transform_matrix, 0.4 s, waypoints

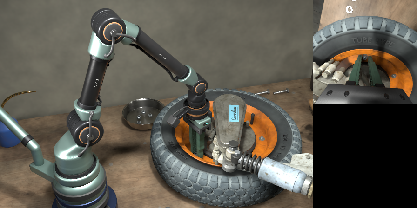R 296 -175 90, 0 0 -100, 40 92 0, 19. Camera -546 -686 971, 64 49 -58, 58 -82 -6
matrix: -0.918 0.396 0.004 0.296 0.396 0.918 -0.002 -0.175 -0.005 -0.001 -1.000 0.090; gripper: 0.019

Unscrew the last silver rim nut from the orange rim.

matrix: -0.762 0.648 0.004 0.296 0.648 0.762 -0.002 -0.175 -0.004 0.001 -1.000 0.090; gripper: 0.008
